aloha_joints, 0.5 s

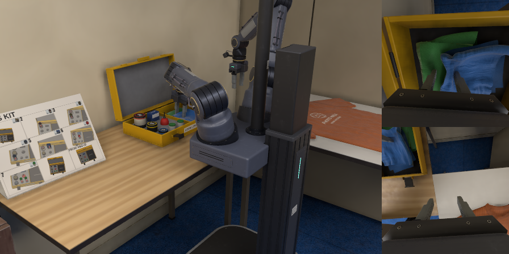R joints 44 9 13 115 -26 48 -14, 327 -411 191, 0 0 -100, 0 -100 0, 58. L joints -28 98 40 30 -65 72 -39, 553 -213 34, 10 -1 -99, -99 9 -10, 44. Torso joints 533. Base. Camera -738 1296 778, 58 -72 -38, -78 -63 0
[-0.489, 1.711, 0.702, 0.526, -1.143, 1.261, -0.677, 0.40, 0.767, 0.165, 0.235, 2.010, -0.457, 0.839, -0.253, 0.53, 0.533, 0.000, 0.000, 0.000]

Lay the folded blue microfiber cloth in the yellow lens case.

[-0.483, 1.621, 0.698, 0.618, -1.126, 1.287, -0.622, 0.44, 0.767, 0.164, 0.235, 2.011, -0.457, 0.839, -0.253, 0.53, 0.533, 0.000, 0.000, 0.000]
